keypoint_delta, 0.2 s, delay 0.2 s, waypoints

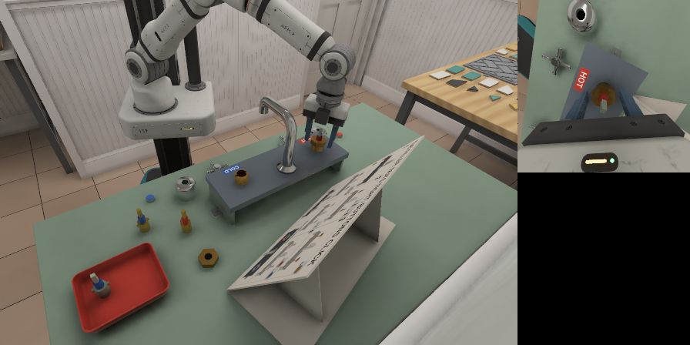R 197 486 669, -1 100 0, 90 0 -43, 58. Camera 1414, 3 68 73, 100 -5 0

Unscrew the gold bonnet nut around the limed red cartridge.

R500499500535501483463500518
